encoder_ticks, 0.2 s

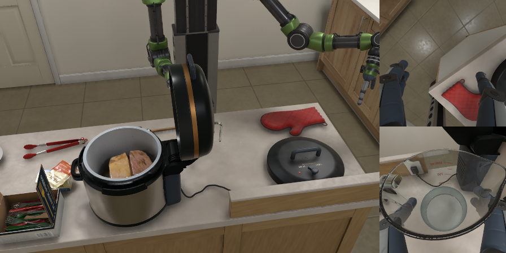R joints -9 -2 109 37 -50 73, 633 -106 160, 84 -8 -53, -9 -100 0, 111, tips 0 -61 146, 12 68 147, -12 65 147. L joints 52 42 64 42 -103 93, 523 676 174, 5 5 -100, 72 -70 0, 126, tips 0 75 145, 12 -74 147, -12 -74 147. Torso joints 761. Camera 1781 -280 1179, -75 9 -65, 14 99 -2
1940,2020,3293,2465,1475,2882,111,0,-61,146,12,68,147,-12,65,147,2644,2530,2771,2520,873,3103,126,0,75,145,12,-74,147,-12,-74,147,761

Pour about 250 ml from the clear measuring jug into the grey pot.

2012,1970,3399,2489,1400,2875,96,0,-23,145,12,41,151,-12,30,148,2645,2531,2770,2520,874,3103,126,0,75,145,12,-74,147,-12,-74,147,761
